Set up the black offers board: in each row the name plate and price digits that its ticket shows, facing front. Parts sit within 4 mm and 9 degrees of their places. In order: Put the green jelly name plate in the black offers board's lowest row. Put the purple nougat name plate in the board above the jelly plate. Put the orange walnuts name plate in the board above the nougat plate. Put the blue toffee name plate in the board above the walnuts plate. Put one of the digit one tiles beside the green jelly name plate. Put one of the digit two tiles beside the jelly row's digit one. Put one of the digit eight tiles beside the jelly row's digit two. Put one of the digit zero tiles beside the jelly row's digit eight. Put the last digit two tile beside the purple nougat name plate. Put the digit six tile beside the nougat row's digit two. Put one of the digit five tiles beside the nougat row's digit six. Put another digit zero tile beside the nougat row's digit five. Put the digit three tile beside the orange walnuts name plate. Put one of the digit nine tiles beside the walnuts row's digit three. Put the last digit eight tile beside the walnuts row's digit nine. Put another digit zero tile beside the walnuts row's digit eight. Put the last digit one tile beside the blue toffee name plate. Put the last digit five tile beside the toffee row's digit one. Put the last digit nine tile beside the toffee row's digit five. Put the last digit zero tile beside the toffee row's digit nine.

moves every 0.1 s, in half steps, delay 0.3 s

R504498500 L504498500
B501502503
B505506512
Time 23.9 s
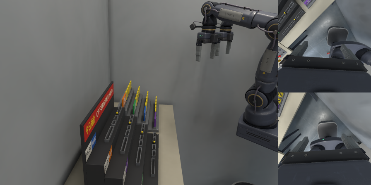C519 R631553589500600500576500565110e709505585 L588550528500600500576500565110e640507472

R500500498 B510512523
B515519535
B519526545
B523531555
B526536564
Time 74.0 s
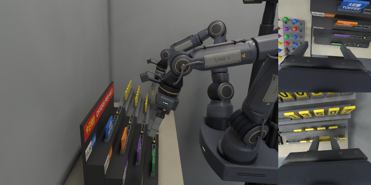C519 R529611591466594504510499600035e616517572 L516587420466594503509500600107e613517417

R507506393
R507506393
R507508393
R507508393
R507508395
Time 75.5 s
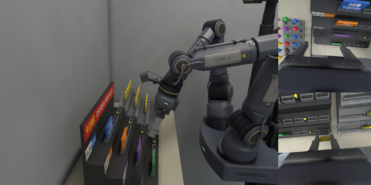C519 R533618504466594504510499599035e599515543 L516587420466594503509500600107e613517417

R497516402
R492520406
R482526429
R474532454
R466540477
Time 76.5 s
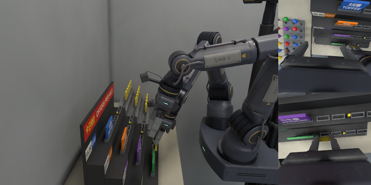C519 R523633470466594504510499600035e584528512 L516587420466594503509500600107e613517417

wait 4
R500498504
hold
hold
hold
R502504500
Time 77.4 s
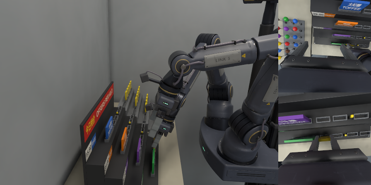C519 R523635470466594504510500600035e584529511 L516587420466594503509500600107e613517417

R502512500
R500514502
R502514502
R502512502
R502510502
R502506502
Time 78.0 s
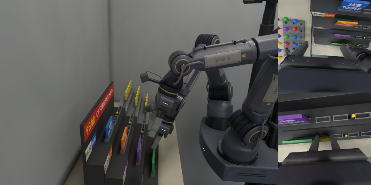C519 R522637470466594504510500600035e583530510 L516587420466594503509500600107e613517417

hold
R502500502
hold
hold
R502498502500500500510
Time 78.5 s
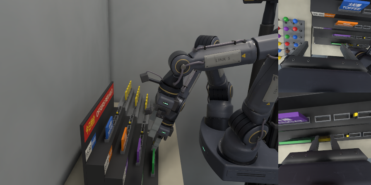C519 R523639470466594504510500600035e582531509 L516587420466594503509500600107e613517417

R502498502500500500507
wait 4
R504492502
R508480501
R516464503
R526452504
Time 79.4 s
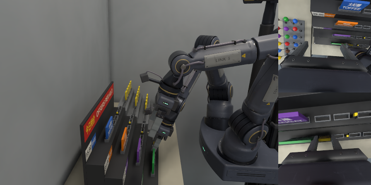C519 R523639470466594504510500600042e583530509 L516587420466594503509500600107e613517417

R537454513
R544468524
R542482549
R533490573
R522494592
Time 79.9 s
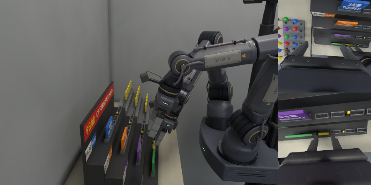C519 R528630471466594503510500600042e588525514 L516587420466594503509500600107e613517417

R517496607
R514498613500500500500
R510500616
R508500614
R506498614
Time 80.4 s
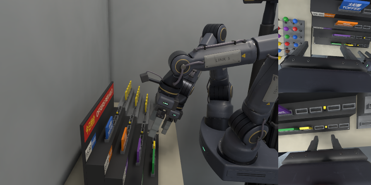C519 R536628493466594503510500600042e597517532 L516587420466594503510500600107e613517417

R506498614
R508500614
R508500616
R506500612
R504498614
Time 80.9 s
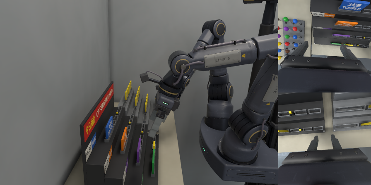C519 R537628521466594503509500600042e601515549 L516587420466594503510500600107e613517417

R504500612
R502500610
R498500611
R493502603
R490504593
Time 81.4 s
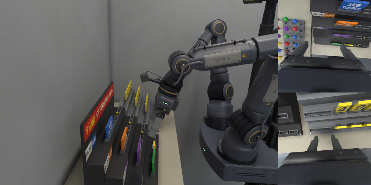C519 R539628552466594503509500600042e610516566 L516587420466594503510500600107e613517417

R488510569
R489514539
R493514517
hold
R500500500
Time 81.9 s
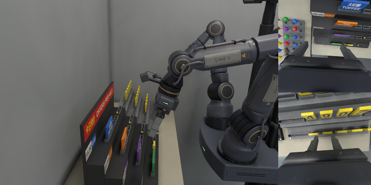C519 R536630578466594503510500600042e609518571 L516587421466594503509500600107e613517417

hold
hold
hold
hold
R502500498
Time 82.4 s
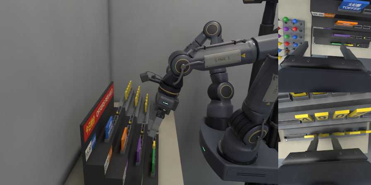C519 R536631579466594503510500600042e607518571 L516587420466594503509500600107e613517417

hold
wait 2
R498510500
R494522501
R490530501
R492530501
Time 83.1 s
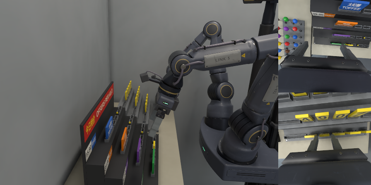C519 R535632579466594503510500600042e606518571 L516587420466594503509500600107e613517417

R494524501
R496514500
hold
hold
R502498500500500500487
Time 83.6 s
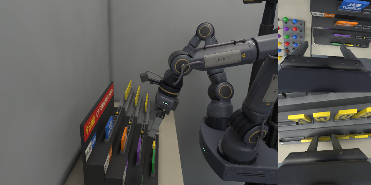C519 R533639579466594503510500600042e597520571 L516587420466594503509500600107e613517417

hold
hold
hold
R502496500
R502486500500500502492
R504470500
